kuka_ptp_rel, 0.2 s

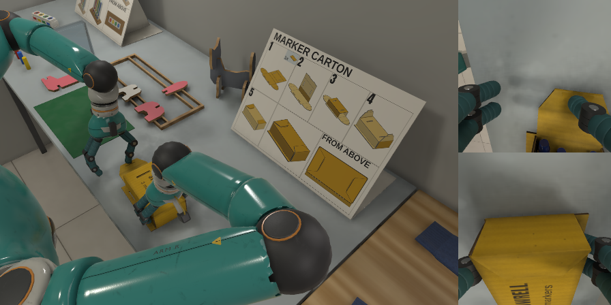R joints 132 70 -98 134 -86 50 97, 389 -50 26, 2 37 -93, -99 11 2, 80, tips 0 -52 145, 12 46 147, -12 46 146. L joints 116 77 -78 129 -73 79 70, 372 149 27, -19 -11 -97, 98 -12 -18, 65, tips 0 41 145, 12 -41 147, -12 -41 147. Torso joints 305. Base. Camera 158 -535 712, 47 52 -71, 74 -68 -1

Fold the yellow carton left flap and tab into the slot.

R: PTP_REL {A1 -0.22, A2 0.74, A3 0.27, A4 0.23, A5 0.33, A6 -0.45, A7 -0.59}
R: GRIP(65.2)
L: PTP_REL {A1 -0.49, A2 3.28, A3 1.37, A4 0.54, A5 1.64, A6 -0.52, A7 -3.07}
L: GRIP(66.3)
L: SET_thumb({thumb_x 0.0, thumb_y 0.3, thumb_z 0.9})
